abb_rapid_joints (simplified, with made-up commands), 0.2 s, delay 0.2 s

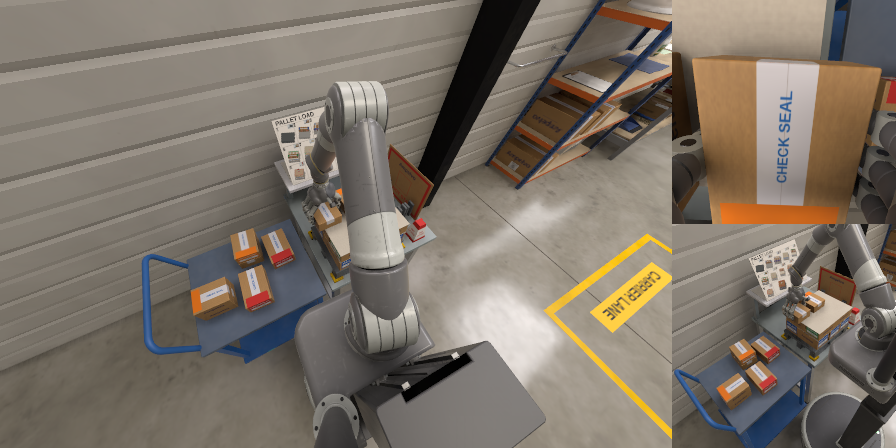R joints 15 45 8 102 -20 39 -103, 600 -82 268, 0 0 -100, -5 100 0, 109, tips 0 -68 177, 30 64 178, 0 64 179, -30 64 178. Torso joints 921. Base. Camera 5 127 1079, 51 -24 -82, -42 -91 0
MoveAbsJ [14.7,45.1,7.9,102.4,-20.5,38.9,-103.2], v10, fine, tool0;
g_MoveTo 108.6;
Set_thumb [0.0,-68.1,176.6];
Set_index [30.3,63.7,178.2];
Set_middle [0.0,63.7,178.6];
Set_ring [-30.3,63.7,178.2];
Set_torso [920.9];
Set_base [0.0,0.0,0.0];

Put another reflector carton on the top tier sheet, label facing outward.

MoveAbsJ [14.5,45.1,7.8,102.4,-20.6,38.7,-103.0], v10, fine, tool0;
g_MoveTo 106.2;
Set_thumb [0.0,-69.4,176.5];
Set_index [30.3,64.7,178.2];
Set_middle [0.0,64.7,178.6];
Set_ring [-30.3,64.7,178.2];
